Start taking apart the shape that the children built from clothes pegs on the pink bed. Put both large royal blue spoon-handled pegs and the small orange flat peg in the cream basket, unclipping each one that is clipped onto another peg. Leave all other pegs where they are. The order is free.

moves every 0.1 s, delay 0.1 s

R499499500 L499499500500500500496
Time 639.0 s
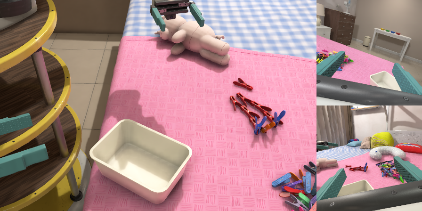C541 R446603349586507550550478416110e359515311 L517617472527507404404498473110e462533530

L504503498503500499500
L512510494507501498488
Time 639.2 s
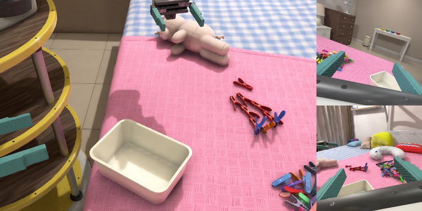C541 R447603349586507550550478416110e359515311 L517618472527508404404498473110e462533530

L521518490511501498500
L528524487515501498492
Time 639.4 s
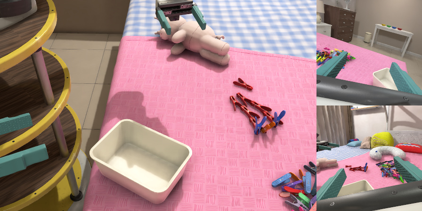C541 R447603349586507550550478416110e359515312 L523622470526516405403502474098e466533527

L531526486518501497500
L532526486519501496491
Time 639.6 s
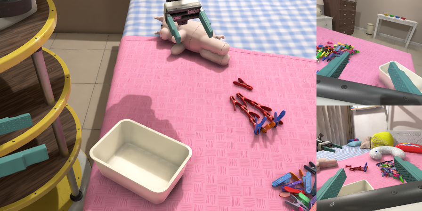C541 R447603349586507550550478416110e359515312 L530628467525528407403508476090e471532522

L531526487519501496500
L529525488519502497493
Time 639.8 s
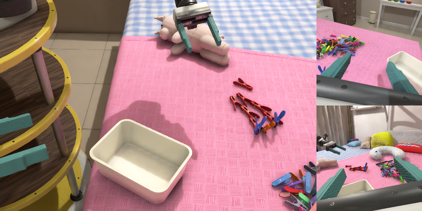C541 R447603349586507550550478416110e359515312 L537634464525540412403514478081e475532517

L532525487519501497500
L536528485518501497491
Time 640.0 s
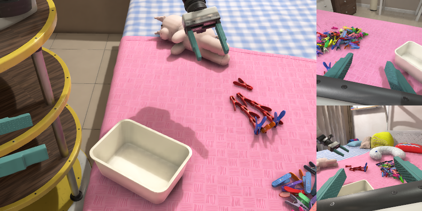C541 R447603349586507550550478416110e359515312 L544640461525551418403519482074e480531511

L539531484518501497500
L540531484518501497491
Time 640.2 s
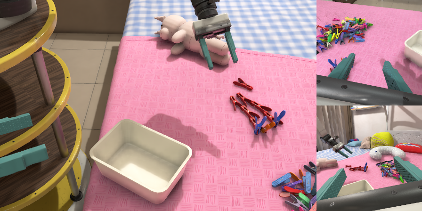C541 R447603349586507550550478416110e359515312 L553647457525561425404523486065e485534503

L538530485518501497500
L535529486519501496496
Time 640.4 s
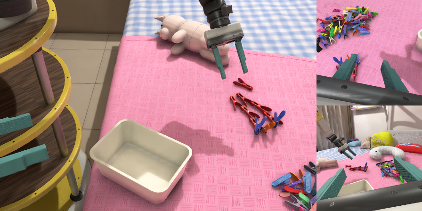C541 R447603349586507550550478416110e359515312 L562654454526570433404527491056e490537494

L531528486517501496500
L527528485514500497500
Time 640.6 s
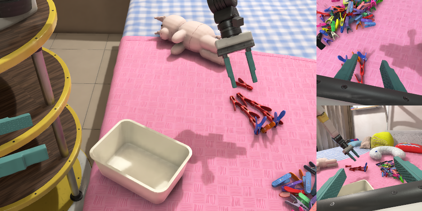C541 R447603349586507550550478416110e359515312 L569661451527577443405530496052e494541486

L521526486511500498500
L513522488507500499500
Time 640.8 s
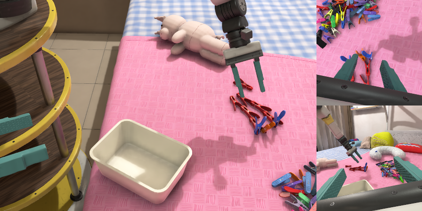C541 R447603349586507550550478416110e359515312 L573665448528581448405532498052e495543482

L506514493504500499500
hold
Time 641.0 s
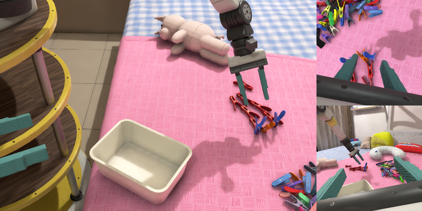C541 R447603349586507550550478416110e359515312 L576670446528583452405532500052e497549475

L499500500
hold
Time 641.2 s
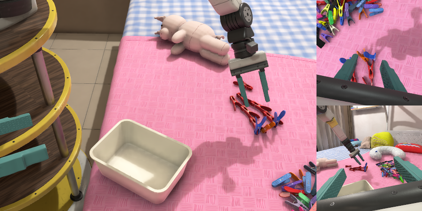C541 R447603349586507550550478416110e359515312 L576671446529583452405533500052e497549475

hold
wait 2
L498498500
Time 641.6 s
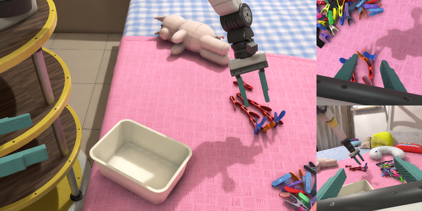C541 R446603349586507550550478416110e359515312 L576671445529583452405533500052e497549475

hold
hold
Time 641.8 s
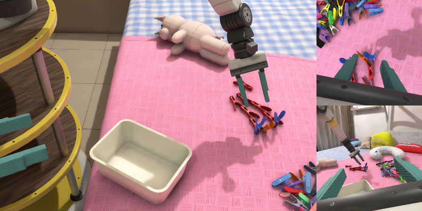C541 R447603349586507550550478416110e359515312 L576671445529583452405533500052e497549475

L499500499
L502508494
